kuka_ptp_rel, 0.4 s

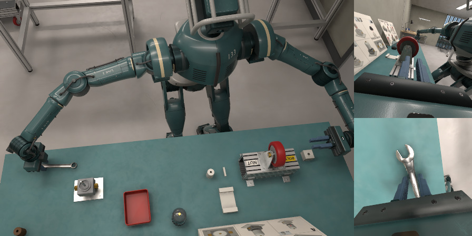R joints 62 89 -83 41 -74 76 54, 251 -773 19, 0 0 -100, -97 24 0, 26. L joints 62 56 -67 54 -12 101 -100, 490 307 177, -12 -99 3, -99 12 -2, 17. Torso joints 330. Base. Camera 778 -345 1204, -45 14 -88, 25 97 2

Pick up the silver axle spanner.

R: PTP_REL {A1 -0.80, A2 -0.43, A3 -0.53, A4 -0.45, A5 1.04, A6 -0.88, A7 -0.29}
